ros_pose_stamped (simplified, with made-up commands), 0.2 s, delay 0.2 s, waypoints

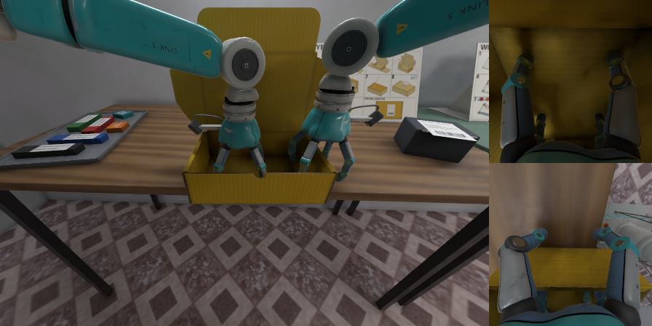R 474 -142 812, 0 0 -100, -74 67 0, 91, tips 0 -51 123, 50 0 123, 0 53 123, -51 0 123. L 478 23 792, 0 0 -100, 68 73 0, 126, tips 0 72 124, 73 0 123, 0 -73 123, -73 0 124. Base. Head 2 34. Camera 164 3 1025, 83 3 -56, 3 -100 0
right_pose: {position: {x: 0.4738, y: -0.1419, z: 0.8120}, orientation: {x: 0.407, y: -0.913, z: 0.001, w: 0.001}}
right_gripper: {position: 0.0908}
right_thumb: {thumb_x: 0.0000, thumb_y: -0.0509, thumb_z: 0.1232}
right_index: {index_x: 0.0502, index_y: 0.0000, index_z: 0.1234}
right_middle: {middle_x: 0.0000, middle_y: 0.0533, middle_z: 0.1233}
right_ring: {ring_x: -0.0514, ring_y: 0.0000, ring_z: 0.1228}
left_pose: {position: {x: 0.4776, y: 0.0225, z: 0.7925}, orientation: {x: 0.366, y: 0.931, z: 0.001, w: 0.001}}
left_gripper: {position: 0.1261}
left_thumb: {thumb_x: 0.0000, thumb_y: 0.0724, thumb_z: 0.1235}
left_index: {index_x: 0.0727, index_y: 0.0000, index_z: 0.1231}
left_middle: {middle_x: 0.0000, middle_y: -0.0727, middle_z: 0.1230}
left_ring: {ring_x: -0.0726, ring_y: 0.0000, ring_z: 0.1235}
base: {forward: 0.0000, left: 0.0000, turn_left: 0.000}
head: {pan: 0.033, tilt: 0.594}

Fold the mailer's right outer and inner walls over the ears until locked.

right_pose: {position: {x: 0.4750, y: -0.1425, z: 0.8105}, orientation: {x: 0.407, y: -0.913, z: 0.003, w: 0.001}}
right_gripper: {position: 0.0860}
right_thumb: {thumb_x: 0.0000, thumb_y: -0.0459, thumb_z: 0.1232}
right_index: {index_x: 0.0452, index_y: 0.0000, index_z: 0.1234}
right_middle: {middle_x: 0.0000, middle_y: 0.0529, middle_z: 0.1242}
right_ring: {ring_x: -0.0512, ring_y: 0.0000, ring_z: 0.1237}
left_pose: {position: {x: 0.4767, y: 0.0240, z: 0.7817}, orientation: {x: 0.370, y: 0.929, z: 0.001, w: -0.004}}
left_gripper: {position: 0.1175}
left_thumb: {thumb_x: 0.0000, thumb_y: 0.0686, thumb_z: 0.1245}
left_index: {index_x: 0.0675, index_y: 0.0000, index_z: 0.1251}
left_middle: {middle_x: 0.0000, middle_y: -0.0667, middle_z: 0.1252}
left_ring: {ring_x: -0.0679, ring_y: 0.0000, ring_z: 0.1250}
base: {forward: -0.0001, left: 0.0000, turn_left: 0.000}
